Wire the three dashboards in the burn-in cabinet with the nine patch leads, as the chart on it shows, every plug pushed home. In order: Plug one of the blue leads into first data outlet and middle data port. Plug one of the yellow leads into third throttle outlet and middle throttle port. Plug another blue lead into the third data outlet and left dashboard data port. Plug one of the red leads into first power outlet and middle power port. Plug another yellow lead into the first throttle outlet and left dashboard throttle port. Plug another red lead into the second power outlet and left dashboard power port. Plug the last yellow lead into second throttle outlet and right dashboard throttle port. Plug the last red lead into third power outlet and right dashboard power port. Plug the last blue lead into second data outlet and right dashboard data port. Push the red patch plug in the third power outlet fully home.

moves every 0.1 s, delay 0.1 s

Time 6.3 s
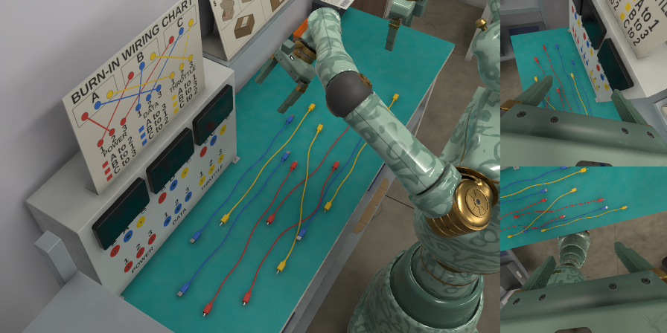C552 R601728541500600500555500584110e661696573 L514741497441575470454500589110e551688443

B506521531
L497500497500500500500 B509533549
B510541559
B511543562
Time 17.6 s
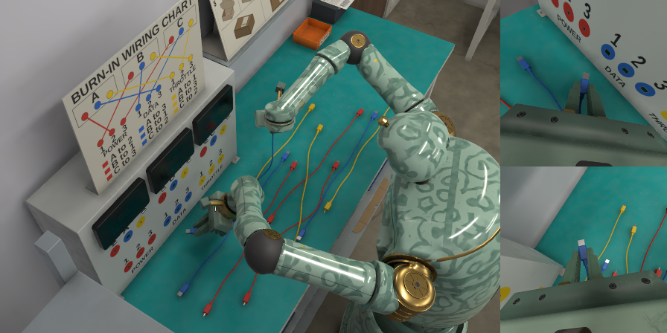C552 R517798531491574566599500513014e573739543 L464826449433574496494500600014e510751390

R478483452500480500500 L500491494500518500500
R478488451499480500500 L501489494500519500500
R478493451499480500500 L501490494501519500500
R477497450499480500500 L500490494501518500500
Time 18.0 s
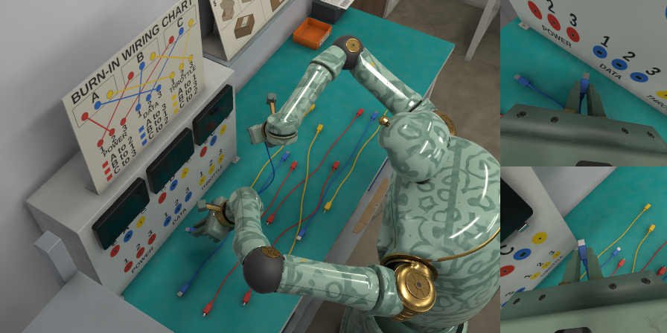C552 R507792511473575561591499541014e567736534 L464822447434574513520500598014e510748378

R477499449500481501500 L499490494500518500500e501503469
R477499450500480501500 L498491495500517500500e502503472
R476498451500480501500 L496494497500516500500
R473494453499480500500 L492499502500512500500
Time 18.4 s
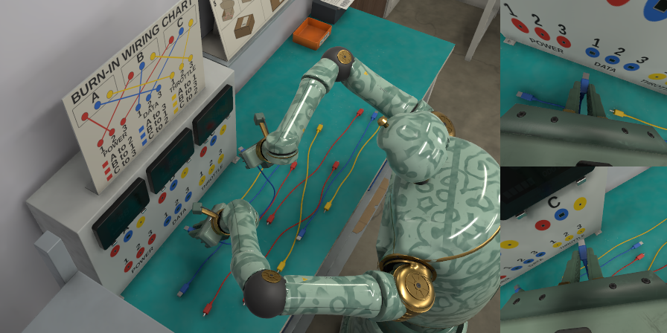C552 R498792490457574551576499565014e560737523 L463818445440574530544500590014e510748365

R471493456499481500500e486508478 L487507506500507500500
R469494467500483500500e489511483 L482513511500503500500e498507504
R471495478500487501500 L480514513e495512517
R478496491500492501500 L484511511
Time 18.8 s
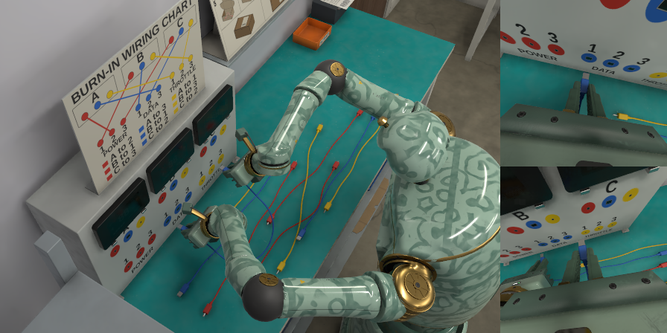C552 R485790474446575539557499582014e554740513 L457822448443574535553500585014e510751365

R486500500 L490508507
R493501503 L495504503
R498500502
hold
